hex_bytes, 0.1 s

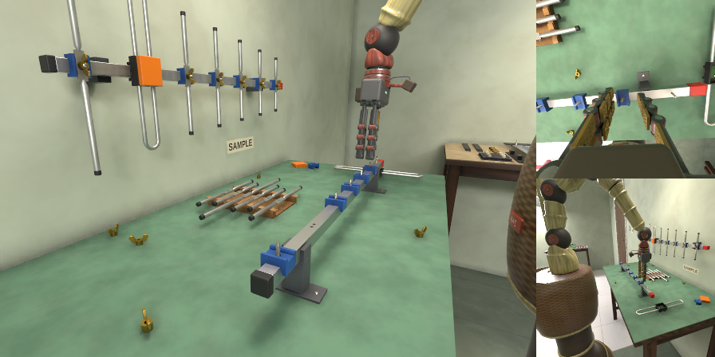R 267 127 766, -6 99 -9, 57 11 81, 42. Base. Camera 246, 0 26 97, 100 0 0

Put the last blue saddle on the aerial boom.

9198A47E88338219D9AED800800800
